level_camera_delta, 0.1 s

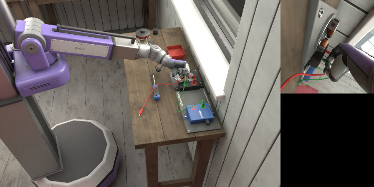R 173 891 920, 20 24 -95, 98 0 21, 0, tips 15 39 105, 19 56 104, 7 32 70, -8 29 64, -17 31 57. Camera 950, -4 72 69, 100 6 0

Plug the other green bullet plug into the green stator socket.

R500508501500500500500t505522483i505480483m500500501r499500499l501500501
